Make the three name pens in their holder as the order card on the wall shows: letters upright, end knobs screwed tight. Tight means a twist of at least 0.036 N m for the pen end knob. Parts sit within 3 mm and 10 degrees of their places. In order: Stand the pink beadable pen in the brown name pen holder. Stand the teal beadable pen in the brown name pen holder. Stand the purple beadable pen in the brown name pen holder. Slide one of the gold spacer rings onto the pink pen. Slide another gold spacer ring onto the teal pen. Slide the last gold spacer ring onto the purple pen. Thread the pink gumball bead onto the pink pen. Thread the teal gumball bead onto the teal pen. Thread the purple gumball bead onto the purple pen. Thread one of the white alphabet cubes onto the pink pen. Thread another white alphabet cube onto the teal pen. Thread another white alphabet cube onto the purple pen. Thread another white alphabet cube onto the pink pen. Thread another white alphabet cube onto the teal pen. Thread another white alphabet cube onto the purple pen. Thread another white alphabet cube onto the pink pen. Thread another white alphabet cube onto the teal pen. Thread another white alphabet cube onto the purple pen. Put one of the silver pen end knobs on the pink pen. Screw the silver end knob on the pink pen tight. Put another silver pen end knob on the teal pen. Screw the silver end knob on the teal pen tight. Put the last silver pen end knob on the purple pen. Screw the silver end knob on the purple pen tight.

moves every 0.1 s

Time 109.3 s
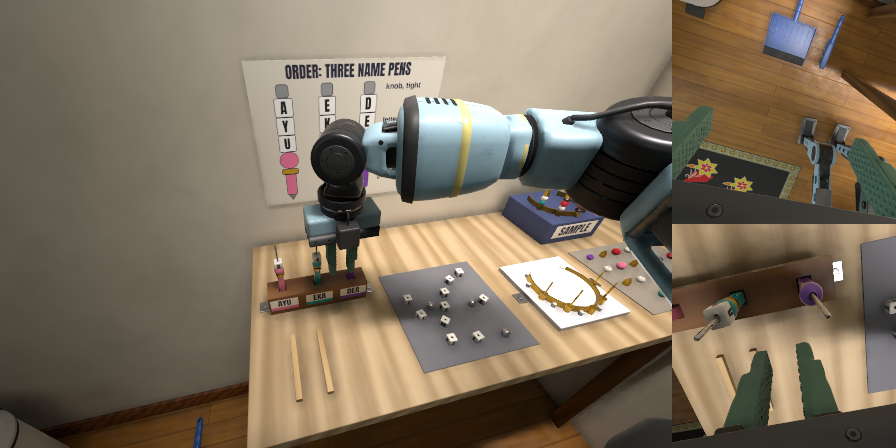C536 R506585336501600501597499523021e579524313 L382556282501600499595500531110e373503206 E482536

R549510516499503500500
R549510517500503500500
R549510517500502500500
R549510518500502500500
R549510517500502499500e530505487
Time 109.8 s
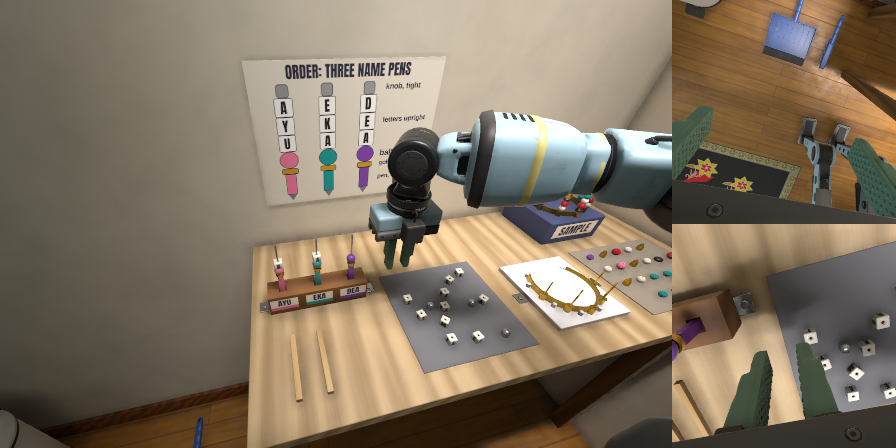C536 R532591345500600500598500519021e599530307 L382556282500600499595500531110e373503206 E482536

R550510517500503499500
R549509517500503500500
R549510518500503500500
R548511518
R546512516500502500500e517507489
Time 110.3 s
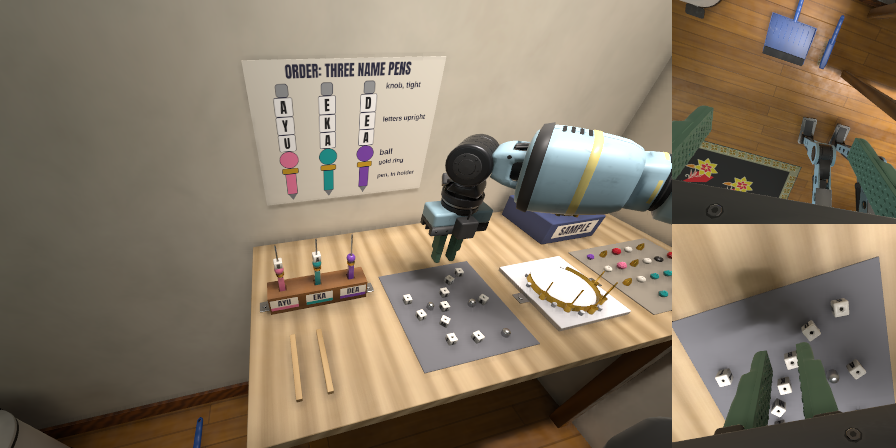C536 R559596355500600500599500514021e613534300 L382556282500600499595500531110e373503206 E482536

R537514512500502500500e512505492
R525515509e507505495
R514514505500501499500
R505510502
R501504501
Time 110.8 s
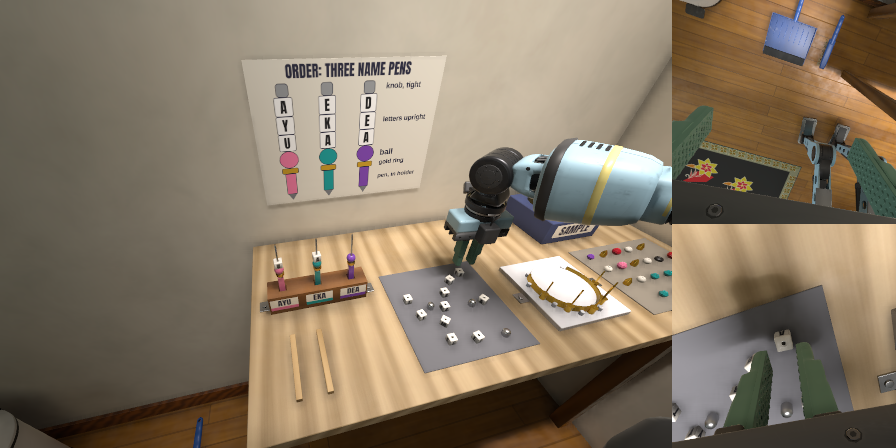C536 R572603359500600500599500512021e617537297 L382556282500600499595500531110e373503206 E482536

hold
hold
R499507500500501501500
R499515501500502501500
R500518501
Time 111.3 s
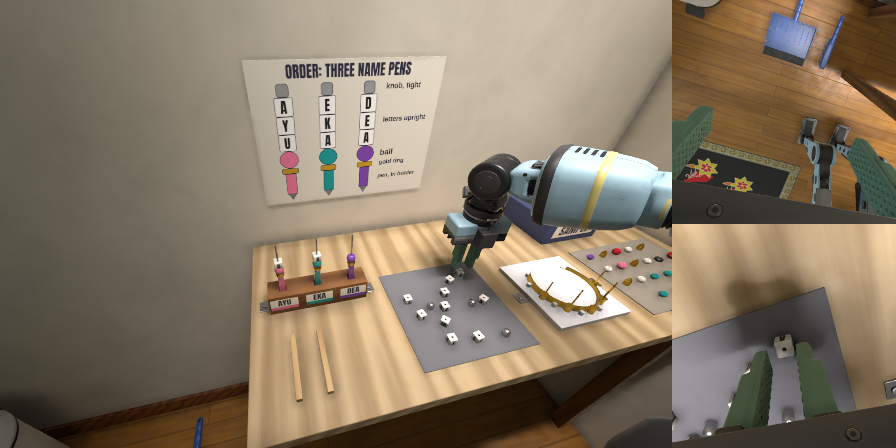C536 R572607359500600500599500510021e617538298 L382556282500600499595500531110e373503206 E482536

R499515500
R499511499
R500507499
R500503500
hold
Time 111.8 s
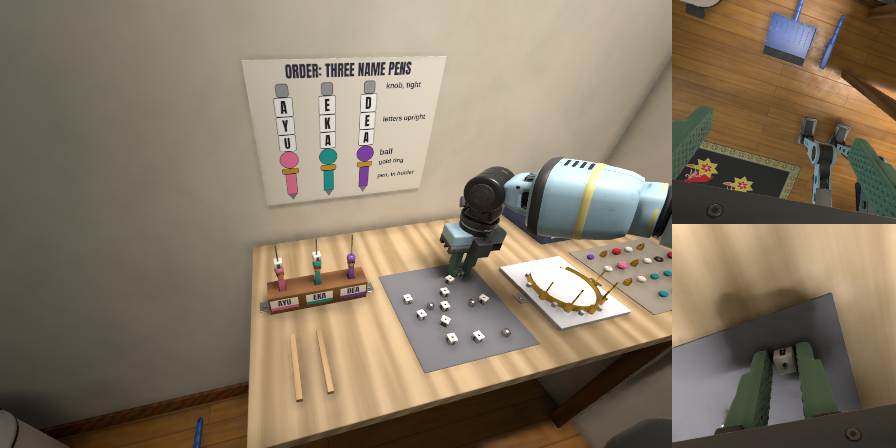C536 R572612359500600500599500510021e616540298 L382556282500600499595500531110e373503206 E482536

R500500500500500500479
hold
hold
hold
hold
hold
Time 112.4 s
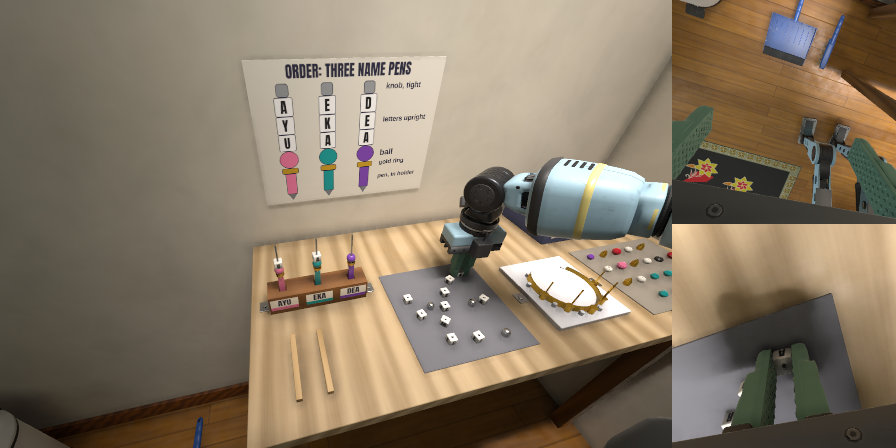C536 R572612359500600500599500510014e616540298 L382556282500600499595500531110e373503206 E482536

R500486500
R497471500
R484464497501499500500e496484502 Le500500501
R469465494500498500500
R460468493500498499500
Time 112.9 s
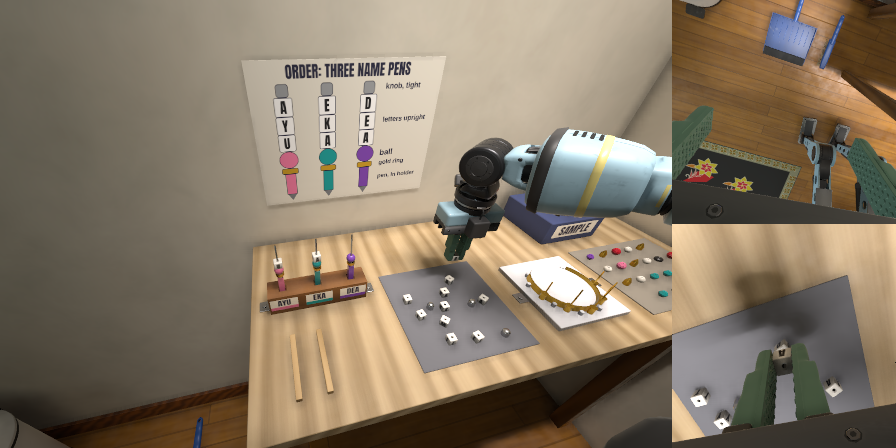C536 R563596357500600501599500512014e615534299 L382556282500600499595500531110e373503206 E482536

R456472492500498499500
R455472492500497500500e476486513
R455472492e474483512
R455472492499498500500e472483511
R455473492499498500500e471485510
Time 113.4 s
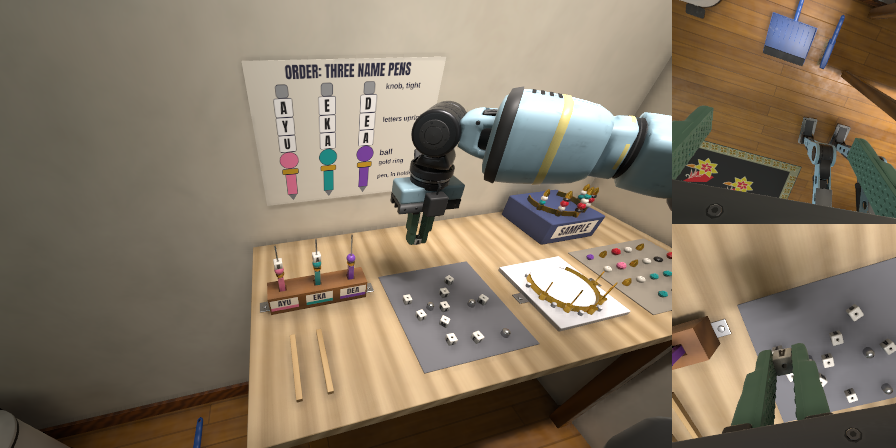C536 R538581353500600500599500516014e601526306 L382556282500600499595500531110e373503206 E482536

R455472492500497500500e467484510
R455472492
R455472492500498500500
R457474493500498500500
R463480493500498501500
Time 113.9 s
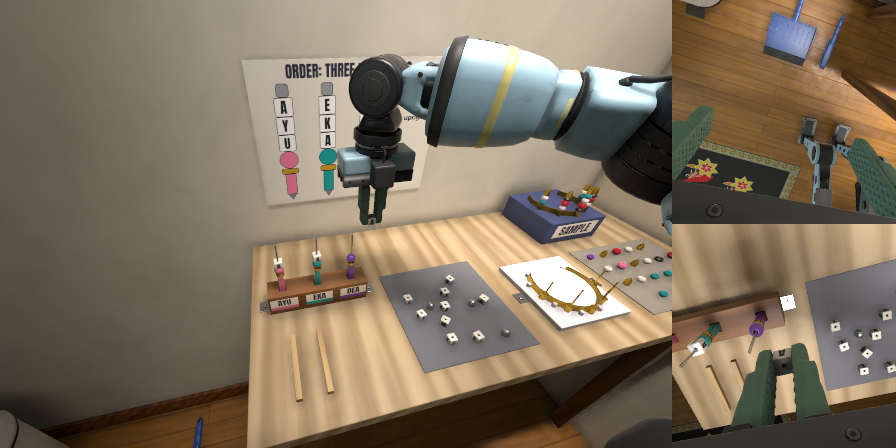C536 R514566349500600500598500520014e582519310 L382556282500600499595500531110e373503206 E482536

R472487495500498501500
R484497497e486495501
R493504499
R499505500
hold
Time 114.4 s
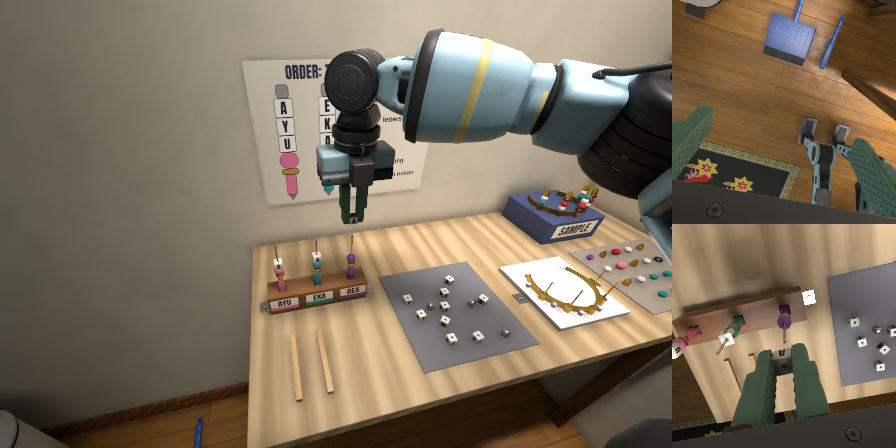C536 R508566348500600500598500522014e576517311 L382556282500600499595500531110e373504206 E482536

hold
hold
R500506500500498499500
R500513499500497499500
R500516499500497500500
R501514500
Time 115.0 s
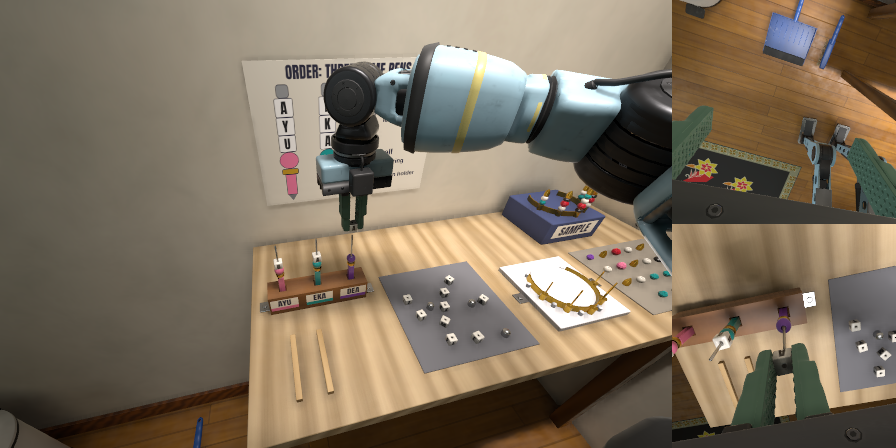C536 R508570347500600500597500525014e576519312 L382556282500600499595500531110e373504206 E482536

R501511500500500500500
R500508500
R499505500
hold
hold
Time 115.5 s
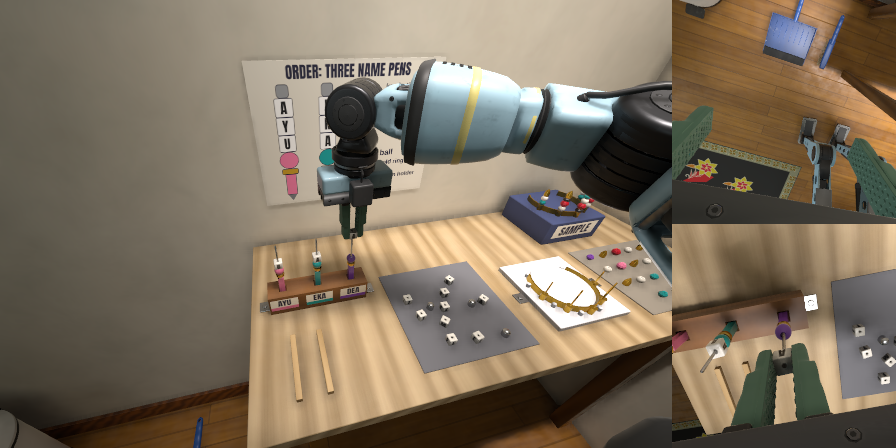C536 R508574348500600500597500525014e576521312 L382556282500600499595500531110e373504206 E482536

hold
R500510500
R500521500
R501524500e501508502
R500519500
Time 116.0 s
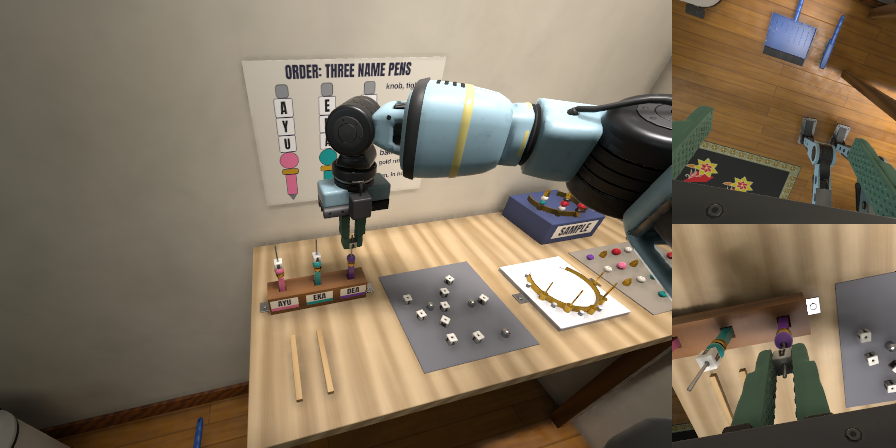C536 R508581348500600500597499525014e577524313 L382556282500600499595500531110e373504206 E482536

R500513500
R500509500500500500510
R500504500500500500507
R500501500
hold
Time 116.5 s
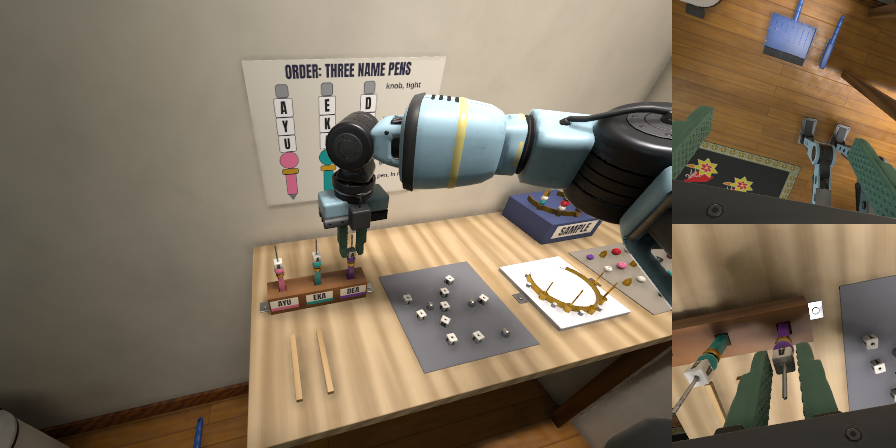C536 R508585348500600500597500525021e577526313 L382556282500600499595500531110e373504206 E482536

hold
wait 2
R504497487
R507495474500501500500
R512496471500507501500
R515500476500512501500e521495494
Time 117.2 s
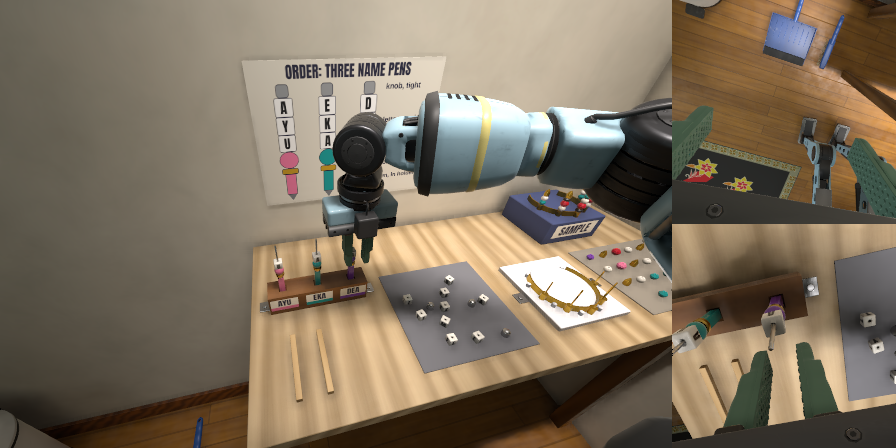C536 R511584339500600501598500521021e583525312 L382556282500600499595500531110e373504206 E482536

R515503485499516500500e519496494
R514506493499518500500e514500496
R514508497499518500500e512502497
R514507498500518500500
R514507498500518500500
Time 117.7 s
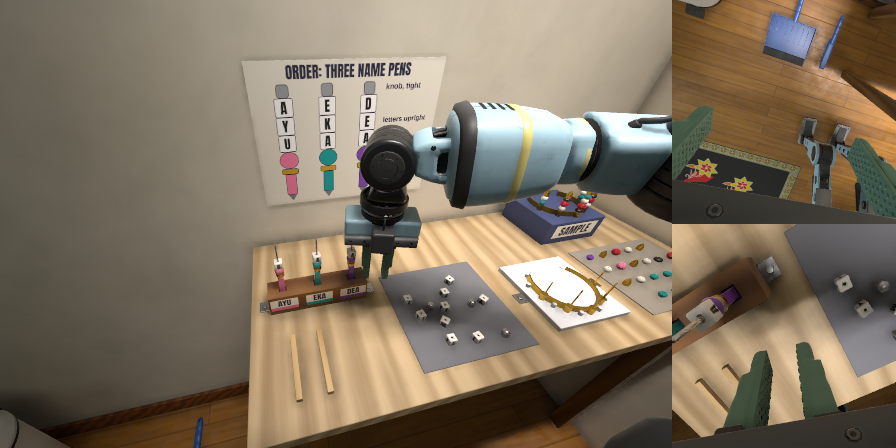C536 R519587335499600500599501489021e591524309 L382556282500600499595500531110e373504206 E482536

R514507498500518500500
R514507498500518499500
R514507498500519499500
R514508497500518500500
R514508498500518500500e514501494
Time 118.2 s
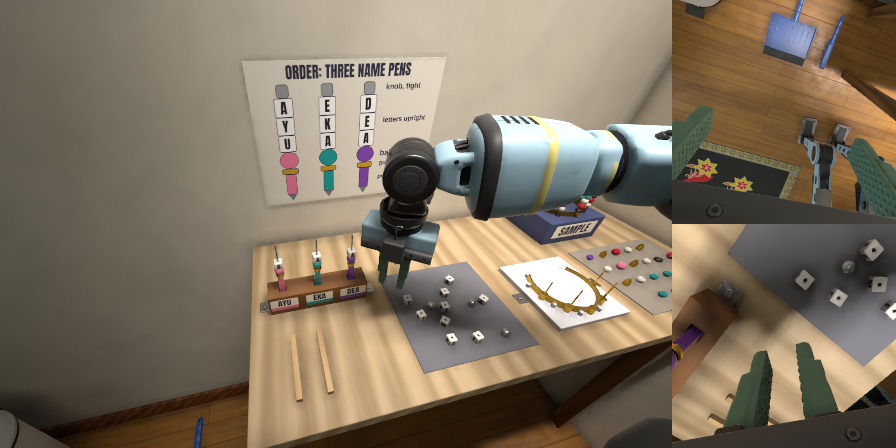C536 R526591333500600500590500456021e598526307 L382557282500600499595500531110e373504206 E482536

R514507498500518500500e512499494
R514506498500518500500
R514507497500518500500
R514508497500518500500
R514507498500518500500
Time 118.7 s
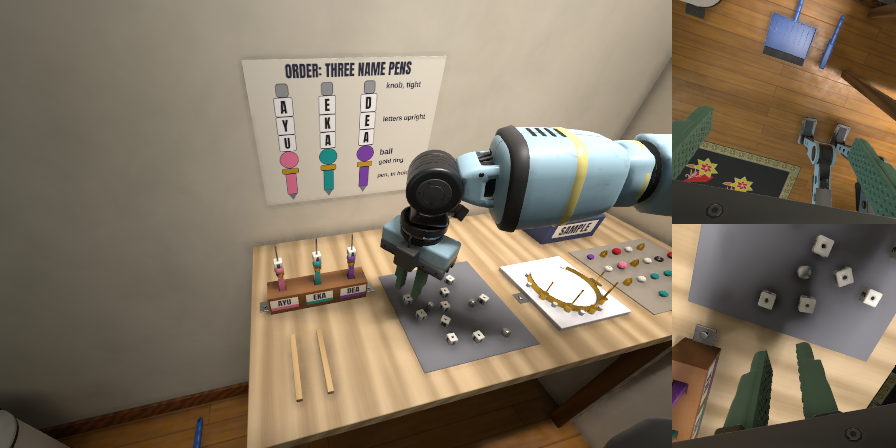C536 R534595332500600500569500428021e605527304 L382556282500600499595500531110e373503206 E482536

R513507498500518500500
R514508498500518500500
R513509498500517500500
R511512498500515500500e507503496
R508514498499511500500e503501498
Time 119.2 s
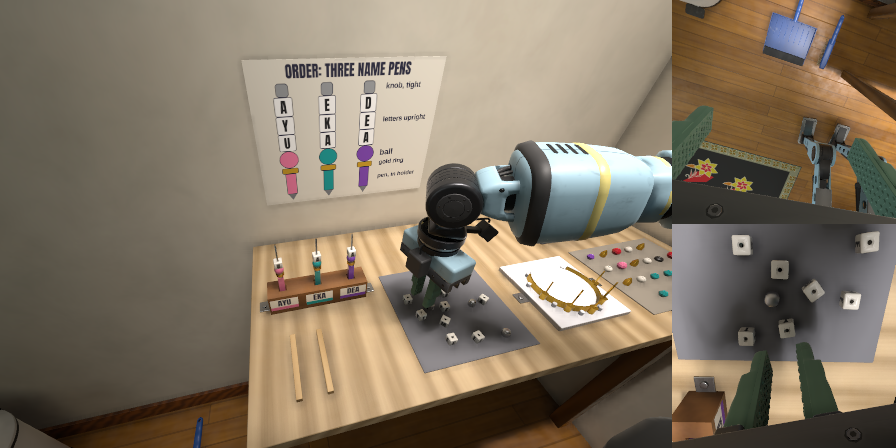C536 R541600331500600500543500410021e611530301 L382556282500600499595500531110e373503206 E482536

R505513499500506500500e502502499
R502510500e502506500
R500505500e499503501
hold
hold
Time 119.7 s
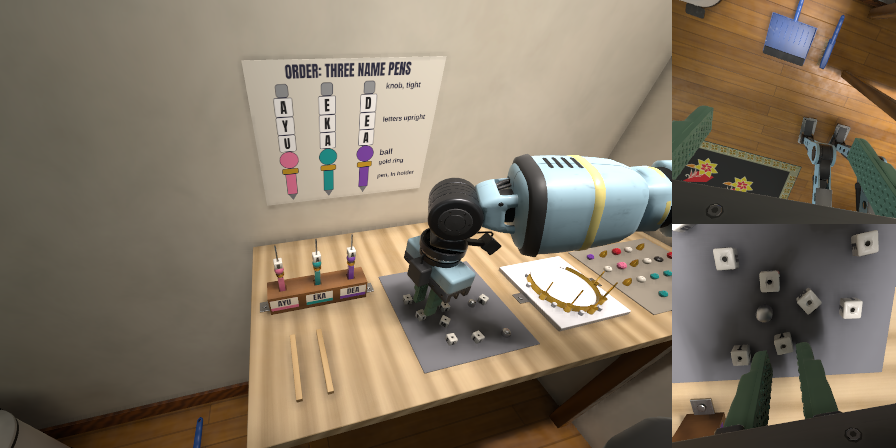C536 R542604331500600500538500407021e611531301 L382556282500600499595500531110e373504206 E482536

hold
R500507500
R500515500499500499500
R500517500
R500514500
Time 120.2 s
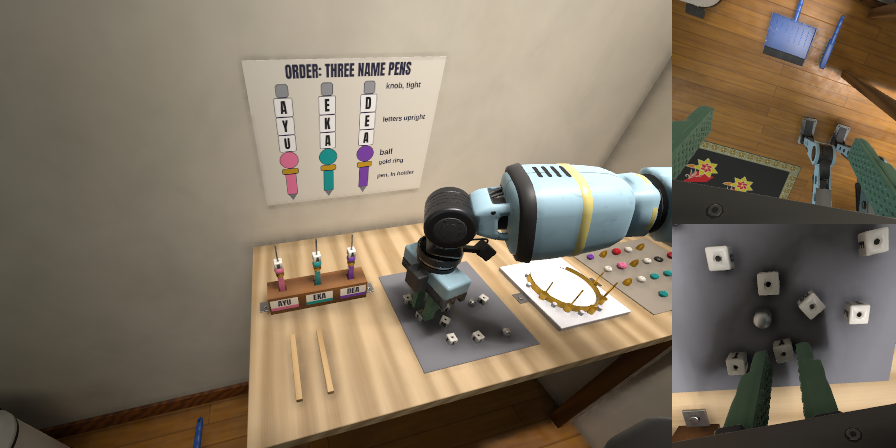C536 R542609331501600499538499407021e610533302 L382556282500600499595500531110e373503206 E482536

R500510500
R500506500
R500503500
hold
hold
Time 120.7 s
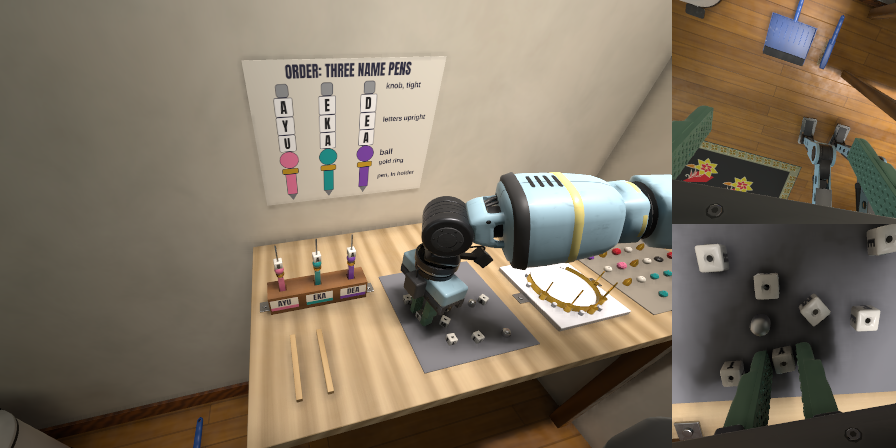C536 R542612331501600499538499407021e610534302 L382556282500600499595500531110e373503206 E482536

R500500500500500500479
hold
hold
hold
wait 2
R500486500501498501500
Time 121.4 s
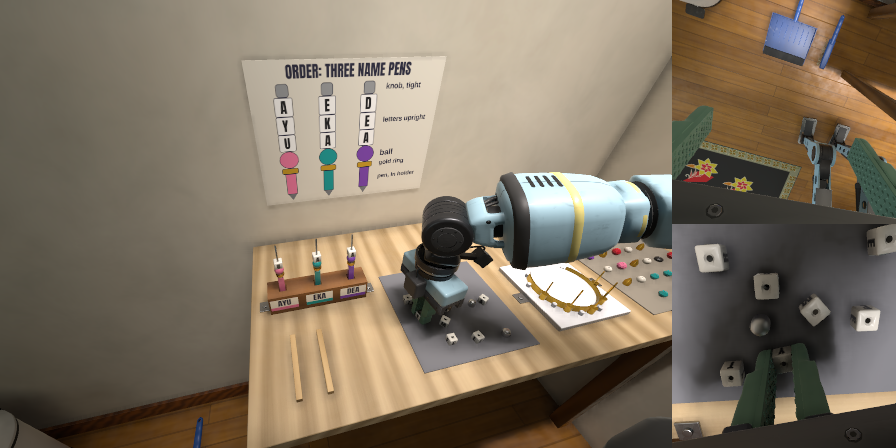C536 R542612331501600499538499407014e610534302 L382556282500600499595500531110e373503206 E482536

R499472501501495501500
R491469501501490500500
R480473502500484500500e484485507
R472477504500481500500
R468480505500481500500
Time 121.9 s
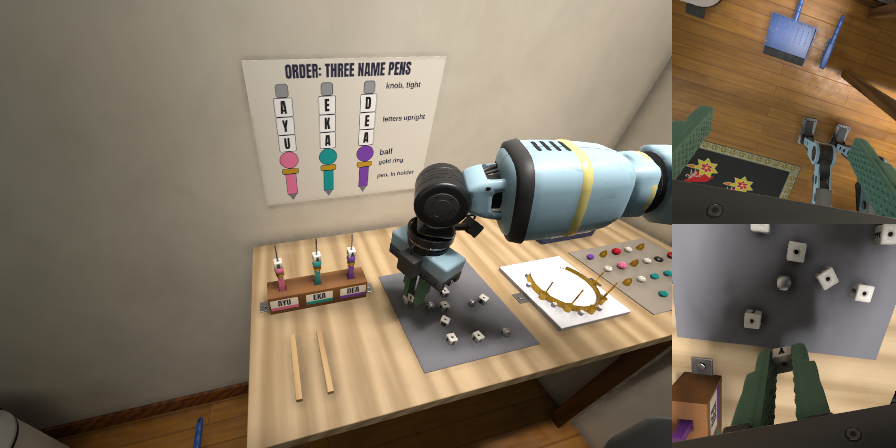C536 R535598332500600501557501418014e605528304 L382556282500600499595500531110e373503206 E482536

R467481504500482500500
R467481504500482500500
R466481505500481500500
R466481505500481500500e469489508
R466481504500481500500
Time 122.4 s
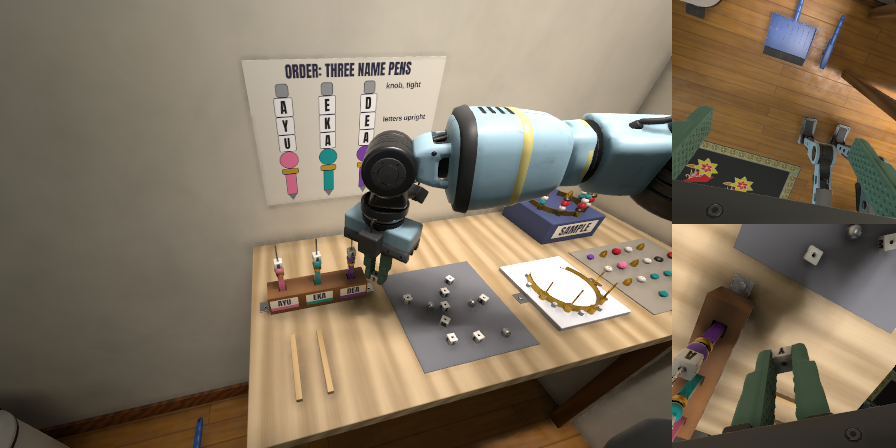C536 R516587334500600500582500443014e589523310 L382556282500600499595500531110e373503206 E482536

R466480504500481500500
R467481504500482500500
R467481505500482501500
R466481505500481500500
R466481504500481500500e466492500
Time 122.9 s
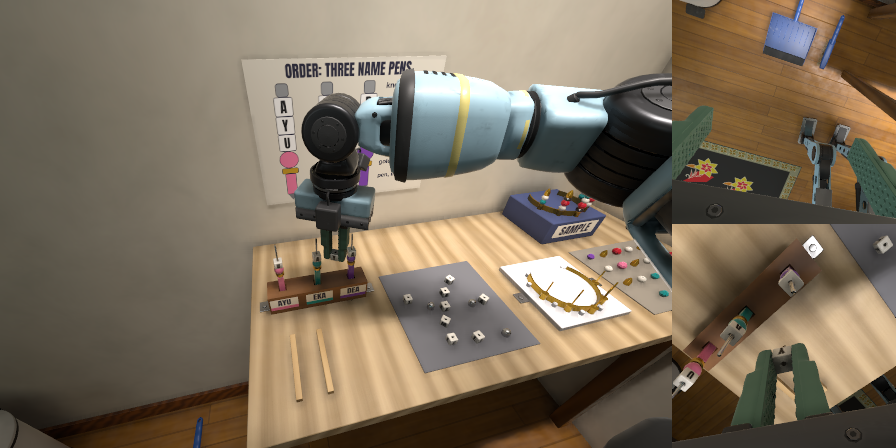C536 R498576337500600500597500475014e571520312 L382556282500600499595500531110e373503206 E482536

R466481504501481500500
R467481505501482500500
R467482505500482500500
R468482504500482500500
R472486503500485500500
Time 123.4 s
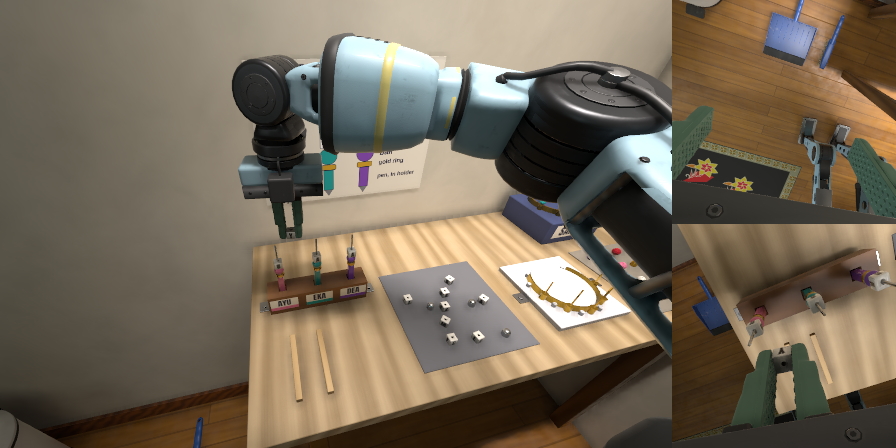C536 R480566339500600500599500510014e552517311 L382556282500600499595500531110e373503206 E482536

R479492503500488501500
R488500502501493501500
R496506501
R499505500500499500500
hold
